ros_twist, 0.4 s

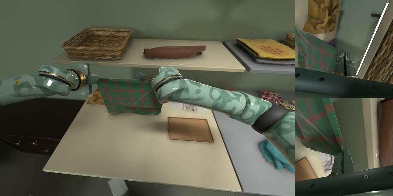R 536 -19 1104, 83 2 -55, 55 1 83, 2. L 529 278 1105, 84 1 -55, 55 1 84, 2. Base. Head 6 46. Camera 135 8 1409, 69 7 -72, 10 -99 0

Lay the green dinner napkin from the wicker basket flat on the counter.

right_twist: {linear: {x: -0.093, y: -0.003, z: -0.078}, angular: {x: -0.02, y: 0.42, z: 0.01}}
right_gripper: {position: 0.005}
left_twist: {linear: {x: -0.093, y: -0.003, z: -0.077}, angular: {x: -0.01, y: 0.43, z: 0.00}}
left_gripper: {position: 0.003}
cmd_vel: {linear: {x: 0.000, y: 0.000}, angular: {z: 0.000}}
head: {pan: 0.00, tilt: 0.00}
